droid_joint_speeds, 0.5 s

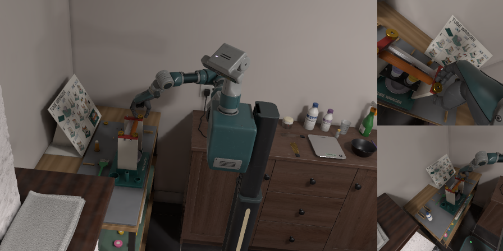R joints 117 97 -114 131 66 -67 41, 419 -338 260, -2 -2 -100, 100 -5 -2, 30, tips 15 24 124, 24 69 125, 6 70 125, -10 41 64, -22 40 56. Torso joints 712. Base. Camera 209 1233 1194, -1 -85 -52, -99 -5 10

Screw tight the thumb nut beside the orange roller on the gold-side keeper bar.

[-0.11, -0.14, 0.08, -0.61, 1.44, 0.06, -2.49, 0.68, 0.000, 0.000, 0.000, 0.000, 0.000, 0.000, 0.000, 0.000, 0.000, 0.000, 0.000, 0.002, 0.000, 0.000, 0.004, 0.000, 0.000, 0.000, 0.000]
